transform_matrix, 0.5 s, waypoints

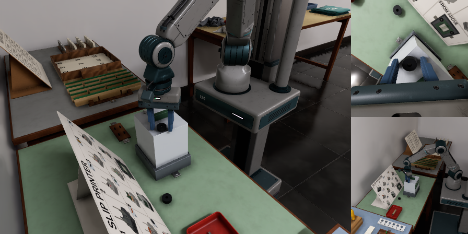R 528 124 192, 0 0 -100, 67 -74 0, 44. Base. Camera 853 616 610, -51 -66 -55, -78 62 -2
matrix: 0.743 0.669 0.004 0.528 0.669 -0.743 -0.001 0.124 0.003 0.003 -1.000 0.192; gripper: 0.044
base: 0.000 0.000 0.000

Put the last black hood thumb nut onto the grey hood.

matrix: 0.470 0.882 0.005 0.523 0.882 -0.470 0.002 0.137 0.004 0.004 -1.000 0.241
